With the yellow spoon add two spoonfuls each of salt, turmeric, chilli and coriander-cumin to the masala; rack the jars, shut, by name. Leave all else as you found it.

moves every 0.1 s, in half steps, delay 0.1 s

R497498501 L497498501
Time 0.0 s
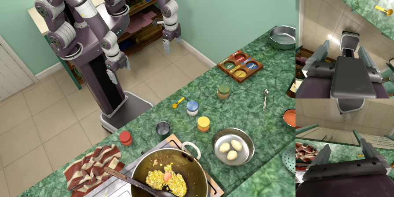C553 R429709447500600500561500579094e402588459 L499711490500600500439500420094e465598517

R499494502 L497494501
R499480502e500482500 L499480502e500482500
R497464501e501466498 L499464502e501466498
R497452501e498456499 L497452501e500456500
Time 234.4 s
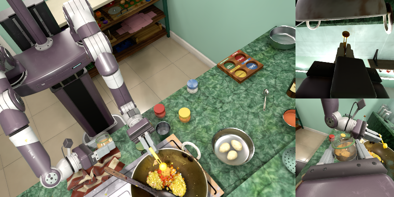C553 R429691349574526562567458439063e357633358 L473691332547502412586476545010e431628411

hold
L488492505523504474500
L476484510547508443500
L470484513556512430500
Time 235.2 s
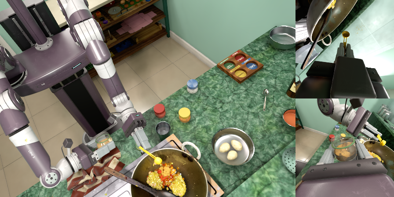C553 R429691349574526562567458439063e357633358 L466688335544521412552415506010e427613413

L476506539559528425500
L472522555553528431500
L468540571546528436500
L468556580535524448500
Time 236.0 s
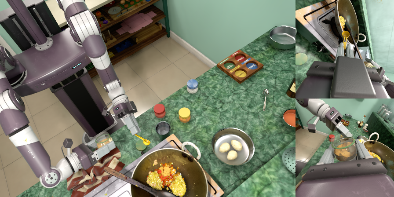C553 R429691349574526562567458439063e357633358 L452705364541541419457430443010e425614418

L472572585521514466500
L476576582521514466500
L479582577522516464500
L482588572524514465500
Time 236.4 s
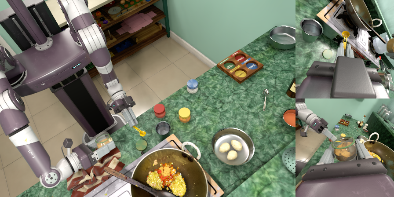C553 R429691349574527562567458439063e357633358 L446722382542544421434454440010e426632419

L484590571524512465500
L487590570525514466500
L490590565524514468500
L492588544521512475500
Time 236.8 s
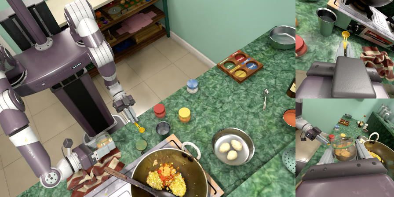C553 R429691349574527562567458439063e357633358 L443742397546546424420485443010e427653424

L498580521515508481500
L500560509510504490500
L498536504505502498520
L497516501
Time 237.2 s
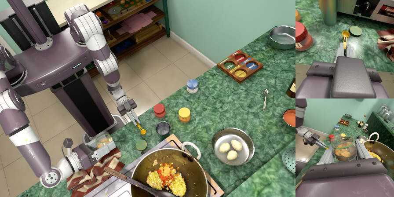C553 R429691349574527562567458439063e357633358 L443758401547547426416500446010e425666427

hold
hold
hold
hold
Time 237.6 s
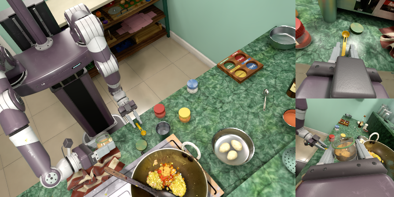C553 R429691349574526562567458439063e357633358 L443759401547548426416500446030e425666427

hold
hold
hold
L499476502
L500454500505500503500
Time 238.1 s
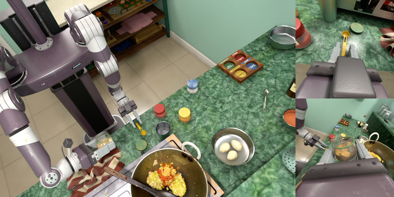C553 R429691349574526562567458439063e357633358 L443758401547548426416500446030e425664427

L503458495524500515500
L504472493544500528500
L504480493553500533500
L503484495554500534500
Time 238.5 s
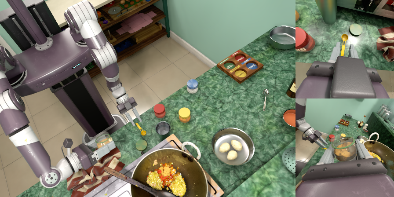C553 R429691349574526562567458439063e357633358 L443751400536574443415500447030e430641420

L504486497556500535500
L504484497557500533500
L501480498557500533500
L501480498554500534500
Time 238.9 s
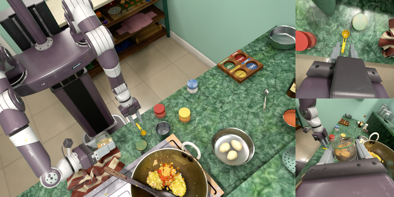C553 R429691349574526562567458439063e357633358 L444748399517595473415500447030e433626416

L501496498542500527500
L500512500527500517500
L499512502512500507500
hold
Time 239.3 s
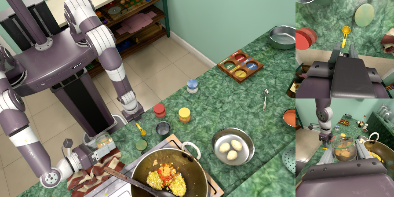C553 R429691349574526562567458439063e357633358 L444749398500600500415500447030e435623412

hold
hold
hold
hold
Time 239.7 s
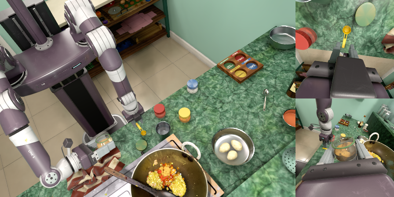C553 R429691349574526562567458439063e357633358 L444749399500600500415500447030e435623412

L499516502
L498534504
L500544504
L501546503
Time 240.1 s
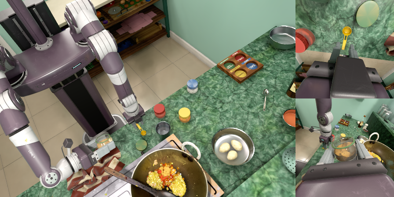C553 R429691349574526562567458439063e357633358 L444756399500600500415500447030e436629411

L499536502
L499522502
L499510502
hold
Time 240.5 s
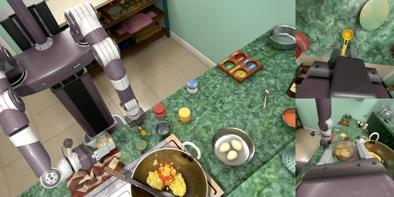C553 R429691349574526562567458439063e357633358 L444762399500600500415500447030e436635411

hold
L499498502500500500478
hold
hold
hold
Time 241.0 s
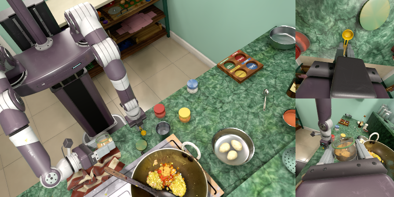C553 R429691349574526562567458439063e357633358 L444762399500600500415500447010e436635411

hold
L499498502500500500496
hold
L499498502500500500504
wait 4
L500474500
L499446502500504500500
L499418502500522500500
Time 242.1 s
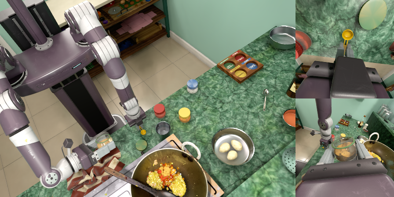C553 R429691349574526562567458439063e357633358 L445758399500600500415500447010e436633411

L505404507500540500500
L534420525502548501500
L567450545502550501500
L587478558500544500500
